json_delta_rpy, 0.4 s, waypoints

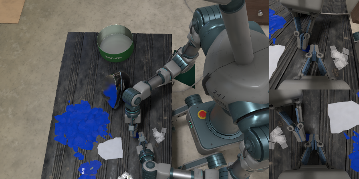R 459 -44 19, 13 44 -89, 97 -24 2, 1. L 424 -22 18, -5 -86 -51, -100 4 2, 0. Base. Camera 495 368 1323, -7 -44 -90, -97 24 -4

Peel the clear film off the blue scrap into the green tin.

{"right": {"position": {"x": -0.6, "y": -0.7, "z": 4.5}, "rotation": {"roll": -0.2, "pitch": 0.2, "yaw": -0.1}, "grip": 0.00}, "left": {"position": {"x": -1.2, "y": 0.5, "z": -5.3}, "rotation": {"roll": 0.2, "pitch": 0.4, "yaw": 0.5}}, "base": {"forward": 0.0, "left": -0.4, "turn_left": 0.0}}
